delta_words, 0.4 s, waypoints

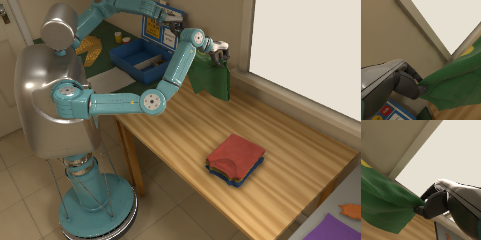R 133 633 1116, 21 97 11, 84 -24 48, 0, tips 15 38 124, 17 57 125, 7 45 63. L -43 633 1427, 21 97 11, -85 24 -46, 0, tips 16 -39 123, 17 -56 124, 7 -45 63. Base. Camera 989, -4 64 77, 100 7 0

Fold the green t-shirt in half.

R down 2t501509497i501491497m500500500 L left 1 down 2t500494498i501506498m500500500
